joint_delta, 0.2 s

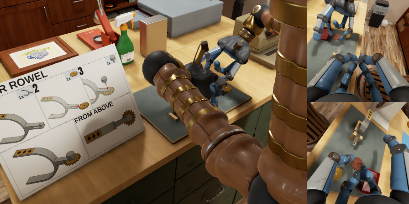R joints 35 9 -22 75 44 -91 -7, 592 -212 976, 6 65 -76, 99 -14 -4, 37, tips 0 -29 180, 109 0 179, 0 28 179, 26 0 113. L joints 15 -16 -25 104 42 -76 65, 446 -80 1042, 12 -76 -64, -49 -61 62, 15, tips 0 18 179, 17 0 179, 0 -17 178, -18 0 179. Torso joints 735. Camera -65 438 1572, 67 -41 -62, -52 -86 0

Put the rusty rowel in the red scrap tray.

R484490506539461561631485t500510495i500500500m500486493r500500501 L500501500499500500500485t500491495i486502493m500512494r516502491
